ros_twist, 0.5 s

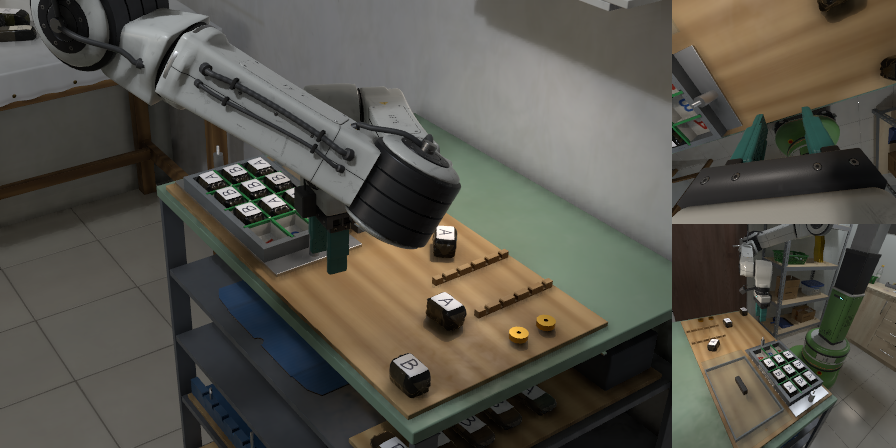R 631 50 104, 0 0 -100, -7 -100 0, 49. Base. Camera 73 -993 871, 41 75 -52, 88 -47 1

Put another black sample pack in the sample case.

twist: {linear: {x: 0.008, y: -0.101, z: -0.001}, angular: {x: 0.00, y: 0.01, z: -0.72}}
gripper: {position: 0.049}
cmd_vel: {linear: {x: 0.000, y: 0.000}, angular: {z: 0.000}}
